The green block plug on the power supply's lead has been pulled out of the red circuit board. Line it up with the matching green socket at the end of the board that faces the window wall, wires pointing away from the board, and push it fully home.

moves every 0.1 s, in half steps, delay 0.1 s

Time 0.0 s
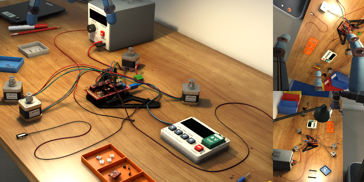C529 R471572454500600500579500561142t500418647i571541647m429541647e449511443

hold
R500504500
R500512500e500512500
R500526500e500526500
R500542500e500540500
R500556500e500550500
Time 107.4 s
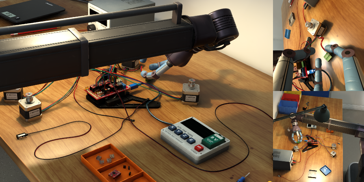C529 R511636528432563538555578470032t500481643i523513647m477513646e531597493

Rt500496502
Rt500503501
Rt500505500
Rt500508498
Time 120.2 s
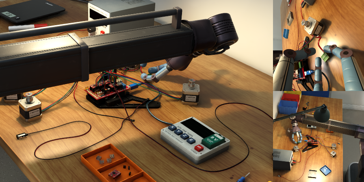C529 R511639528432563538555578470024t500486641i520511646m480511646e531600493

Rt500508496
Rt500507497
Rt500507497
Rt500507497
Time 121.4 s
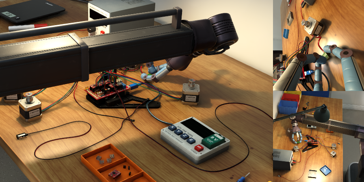C529 R511639528432563538555578470024t500514624i520511646m480511646e531600493

Rt500506493
hold
Rt500503496
Rt500502496
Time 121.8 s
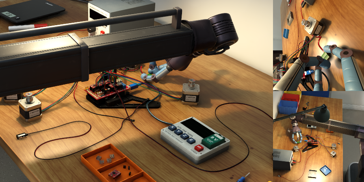C529 R511639528432563538555578470029t500522617i520511646m480511646e531600493

hold
Rt500501497
hold
Rt500501499
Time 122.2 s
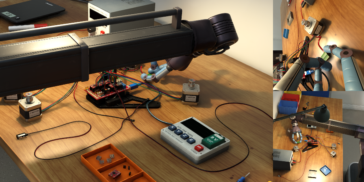C529 R511639528432563538555578470030t500524612i520511646m480511646e531600493

Rt500501500
Rt500500501
Rt500500501
hold
Rt500500499
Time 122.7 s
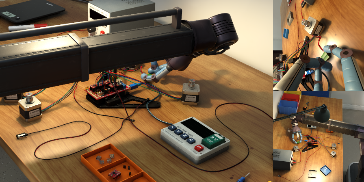C529 R511639528432563538555578470031t500525612i520511646m480511646e531600493

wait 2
Rt500500501
hold
R500502500
R500506500
R500508500t500500499
R500510500
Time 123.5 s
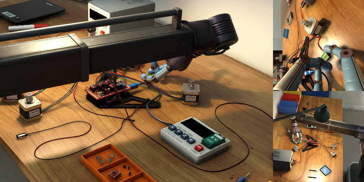C529 R511639528432563538555578470031t500525613i520511646m480511646e531601493

R500508500
R500508500
R500506500t500500501
hold
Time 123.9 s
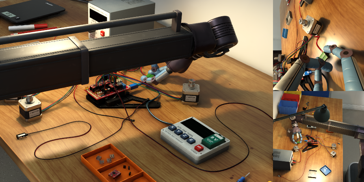C529 R512640528432563538555578470031t500525612i520511646m480510646e531602493

hold
Rt500500499
hold
hold
Rt500500501
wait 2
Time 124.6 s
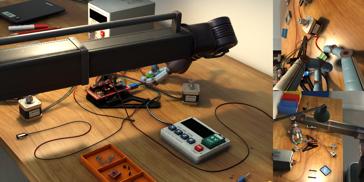C529 R512641528432563537555578470031t500525612i520511646m480510646e531602493

R500502500
Rt500500499
Rt500500498
Rt500500499
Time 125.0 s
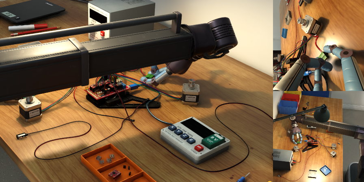C529 R512641528432563538555578470031t500525612i520511646m480510646e531603493

Rt500500501i499501500
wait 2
Ri497498501m504499501
Rt500500499
hold
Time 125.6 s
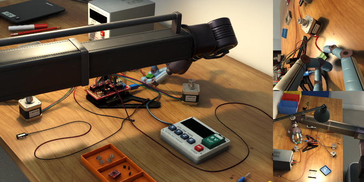C529 R512641528432563538555578470029t500525613i519511647m481510647e531603493

Ri497498500m503499500
Ri497499500m503499500
Rt500500501i496499500m504499500
Rm504499500
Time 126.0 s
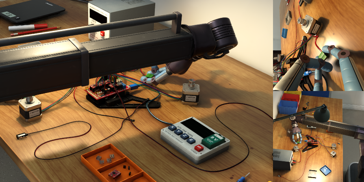C529 R512641528432563538555578470027t500525612i517509648m483510648e531603493

Ri495499500m505499500
Rt500500499
hold
hold
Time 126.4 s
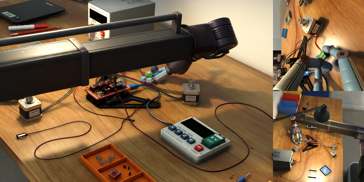C529 R512641528432563538555578470026t500525612i517509649m484509649e531603493

hold
hold
R500496500
R500484500e498484500
R500466500e500466500
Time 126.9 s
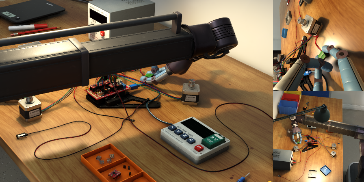C529 R512641528432563538555578470026t500525612i517509650m483509649e532603493

R498450500e500454500
R498444500e500446500
R500448500e498448500
R500464500e500464500
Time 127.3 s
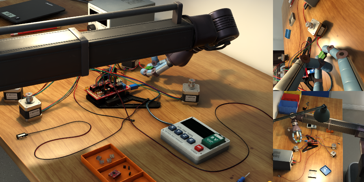C529 R511634528432563538555578470026t500525611i517509650m483509649e531596493

hold
hold
hold
hold
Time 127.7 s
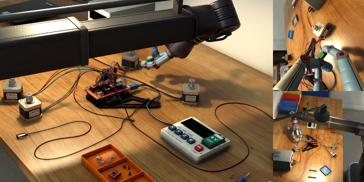C529 R511630528432563538555578470026t500525612i517509650m484509649e531591493

hold
hold
hold
hold
hold
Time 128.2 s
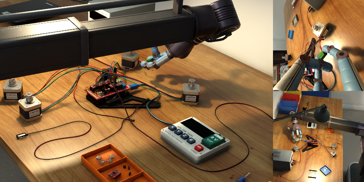C529 R511630528432563538555578470026t500525612i517509650m483509649e531591493

hold
hold
hold
hold
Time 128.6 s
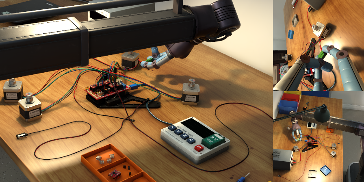C529 R511630528432563538555578470026t500525611i517509650m483509649e531591493

hold
hold
hold
hold
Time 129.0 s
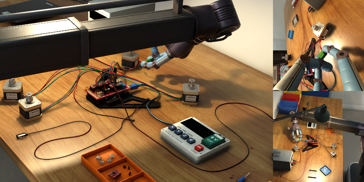C529 R511630528432563538555578470026t500525612i517509650m483509649e531591493

hold
hold
hold
hold
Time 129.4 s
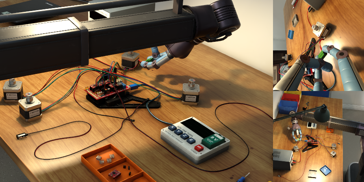C529 R511630528432563538555578470026t500525611i517509650m483509649e531591493

hold
hold
hold
hold
hold
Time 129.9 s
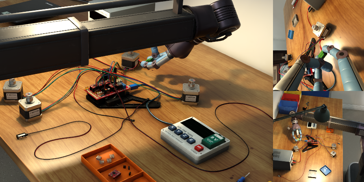C529 R511630528432563538555578470026t500525611i517509650m483509649e531591493

hold
hold
hold
hold
hold
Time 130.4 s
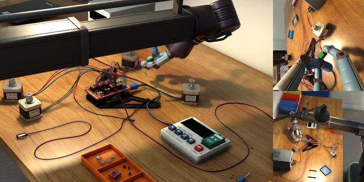C529 R511630528432563538555578470026t500525612i517509650m483509649e531591493

hold
hold
hold
hold
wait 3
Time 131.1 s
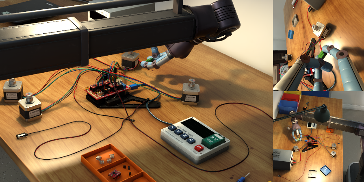C529 R511630528432563538555578470026t500525612i517509650m483509649e531591493

hold
hold
hold
hold
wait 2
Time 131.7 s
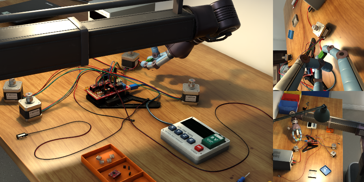C529 R511630528432563538555578470026t500525612i517509650m483509649e531591493

hold
hold
hold
hold
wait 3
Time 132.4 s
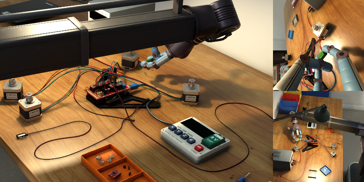C529 R511630528432563538555578470026t500525612i517509650m483509649e531591493

hold
hold
hold
hold
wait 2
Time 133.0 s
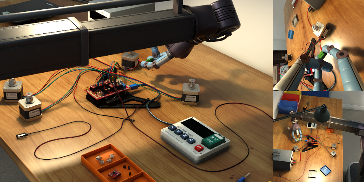C529 R511630528432563538555578470026t500525611i517509650m483509649e531591493

hold
hold
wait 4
Rt500500501i498500499m501501499
Ri492497497m507497497
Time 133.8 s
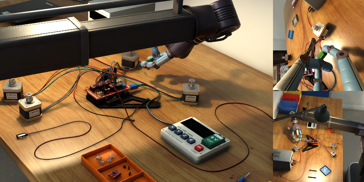C529 R511630528432563538555578470026t500525612i517509650m483509649e531591493

Rt500500499
Ri493497497
hold
Rt500500501
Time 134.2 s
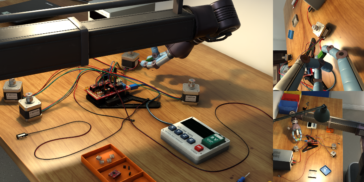C529 R511630528432563538555578470025t500525611i517508649m483507649e531591493

Rt500500502i494500498
hold
hold
hold
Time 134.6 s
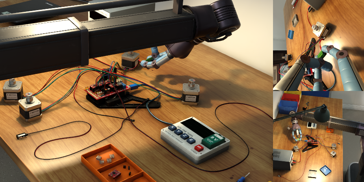C529 R511630528432563538555578470025t500525613i517508649m484507649e531591493

hold
R500500498502498498500
R500502498509490492500
R499506496518480485500
R499508496523472480500
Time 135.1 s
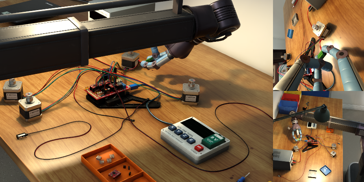C529 R511630528432563537558577474025t500525613i517508649m484507649e531591493

R499508496525468480500
R500508498525466480500
R502508498525466480500
R501508496527466479500
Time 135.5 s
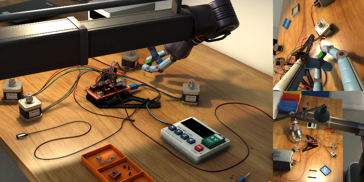C529 R511632527433566534569572498025t500525613i517508649m484507649e531591494

R499506496527468479500
R499506496527468481500
R499506496525466482500
R501508496525466482500
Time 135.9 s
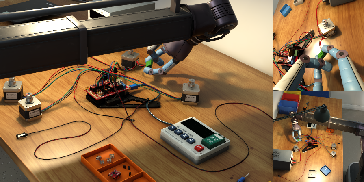C529 R512633527434568532575562523025t500525613i517508649m484507649e530591495

R501506496525466482500
R501506496525466482500
R502506498525466482500
R502506498525466482500
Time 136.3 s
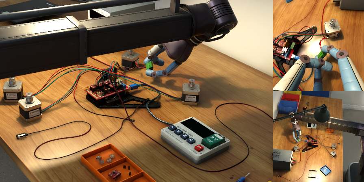C529 R512634526435570529574548548025t500525613i517508649m484507649e530591495

R502504498526466484500
R501504496526466484500
R502506498526466484500
R502506498528466483500
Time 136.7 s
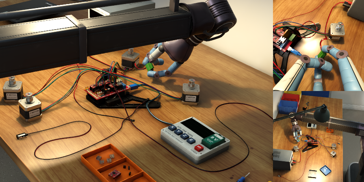C529 R512635525436572527566532568025t500525613i517508649m484507649e529591496

R502506498528464483500
R504506497526464486500
R504506497526464486500
R504504499526466486500
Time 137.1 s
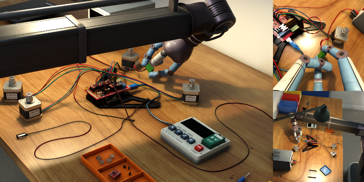C529 R513637525438574526551514585025t500525613i517508649m484507649e529591497

R502504500526466484500
R502504500526466484500
R502504500526464486500
R504504499526464486500
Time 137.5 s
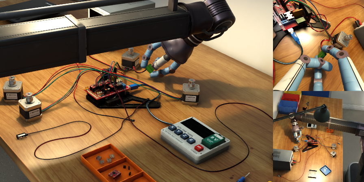C529 R513637525439575525533496594025t500525613i517508649m484507649e529591497

R504504499526464486500
R504502499526464486500
R504502499526464486500
R504502501526464488500
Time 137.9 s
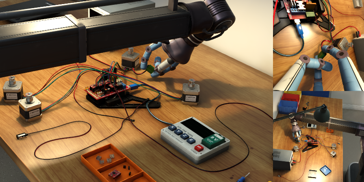C529 R514638525440576524511478597025t500525613i517508649m484507649e529591498

R504502501526464488500
R504502501526464488500
R504502501528464487500
R505500503529466489500
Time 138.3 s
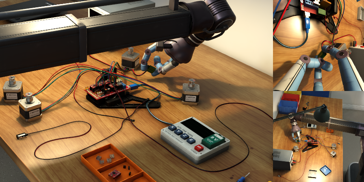C529 R515638525441577523488463592025t500525613i517508649m484507649e529591498

R505498505531468489500
R505494507535474490500
R503490508539478490500
R503488508540484487500
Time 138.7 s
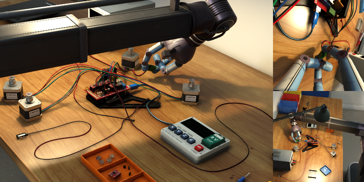C529 R516638526441576527469448579025t500525613i517508649m484507649e530591498

R501490508542486485500
R501492508542488481500
R501494508539488477500
R503496506536490472500
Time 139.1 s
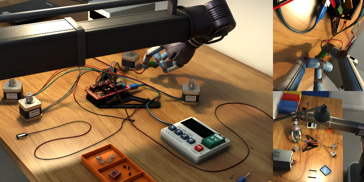C529 R516636528445573541457434561025t500525613i517508649m484507649e528591492

R502496502534492470500
R500496500531494467500
R500498500529494465500
R498498500528494463500
